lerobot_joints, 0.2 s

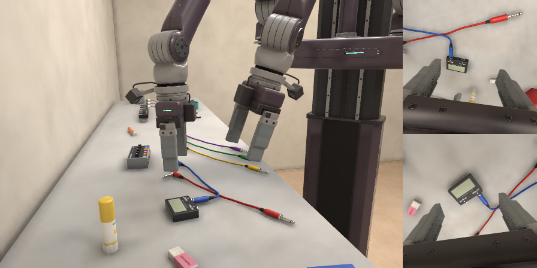R joints 0 64 18 57 3 40 -122, 573 -178 118, 1 4 -100, -87 -49 -3, 94. L joints -25 48 26 76 32 15 -41, 510 -52 150, 20 -24 -95, 59 80 -8, 94. Torso joints 844. Camera 1051 243 332, -78 -57 -25, -59 81 -2
{"right_j1.pos": -0.4, "right_j2.pos": 64.0, "right_j3.pos": 18.0, "right_j4.pos": 57.1, "right_j5.pos": 3.4, "right_j6.pos": 40.2, "right_j7.pos": -121.6, "right_grip.pos": 100, "left_j1.pos": -24.8, "left_j2.pos": 48.5, "left_j3.pos": 26.0, "left_j4.pos": 76.1, "left_j5.pos": 31.7, "left_j6.pos": 15.0, "left_j7.pos": -40.6, "left_grip.pos": 100, "t1.pos": 844.4}

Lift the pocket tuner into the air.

{"right_j1.pos": -0.9, "right_j2.pos": 72.3, "right_j3.pos": 14.7, "right_j4.pos": 49.2, "right_j5.pos": 4.3, "right_j6.pos": 43.4, "right_j7.pos": -134.6, "right_grip.pos": 100, "left_j1.pos": -24.4, "left_j2.pos": 50.4, "left_j3.pos": 29.4, "left_j4.pos": 69.1, "left_j5.pos": 39.2, "left_j6.pos": 16.8, "left_j7.pos": -51.5, "left_grip.pos": 100, "t1.pos": 844.4}
